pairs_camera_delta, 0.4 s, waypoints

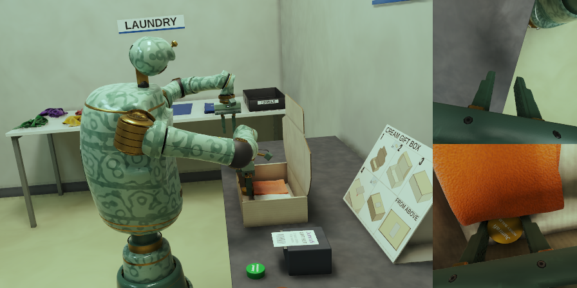R 123 174 1612, 8 96 26, 2 26 -97, 48. L 55 -60 1804, 8 96 27, -100 8 1, 30. Base. Camera 638, -8 -96 -27

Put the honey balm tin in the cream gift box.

R: position x=+1 y=+2 z=+1 rotation rx=+0.6 ry=+0.4 rz=+0.2 grip=+15 | L: position x=+0 y=+0 z=+0 | base forward=+0 left=+0 turn_left=+0.0
